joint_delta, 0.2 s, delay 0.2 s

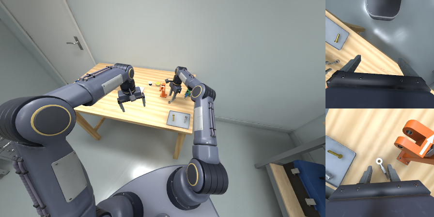R joints 19 65 16 33 -20 83 -102, 654 -331 69, -1 26 -97, 100 4 0, 44. L joints -34 43 -3 71 -15 77 36, 500 -15 222, 0 0 -100, 0 100 0, 110. Torso joints 487. Camera 47 -28 697, 61 -22 -76, -34 -94 0

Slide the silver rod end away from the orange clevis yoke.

R501504499498500497499500
